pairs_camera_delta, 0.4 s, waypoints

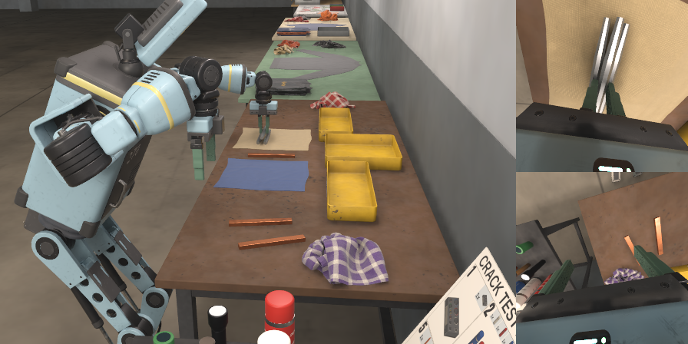R -120 -17 1221, 1 93 37, 13 -36 92, 110. L 25 -175 2243, 2 93 37, 99 3 -13, 16. Base. Camera 701, -1 -93 -37

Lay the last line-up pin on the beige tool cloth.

R: position x=+0 y=+0 z=+1 rotation rx=+0.1 ry=+0.0 rz=-0.1 | L: position x=+0 y=+4 z=+2 rotation rx=-0.1 ry=+0.2 rz=+0.6 grip=-16 | base forward=+0 left=+0 turn_left=+0.0
